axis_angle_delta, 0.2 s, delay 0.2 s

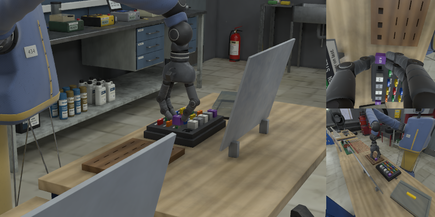R 753 -199 123, -1 0 -100, -96 26 1, 25, tips 0 -25 177, 15 23 178, -15 23 178. Base. Camera 1141 -1852 624, -25 93 -27, 97 26 1

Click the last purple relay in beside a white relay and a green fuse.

position: 1.6 6.7 -1.5; rotation: 0.97 0.22 0.07 0.5; gripper: 1.1; thumb: 0.0 0.6 -0.2; index: 0.0 -0.5 -0.1; middle: 0.0 -0.5 -0.1
base: 0.0 0.0 0.0
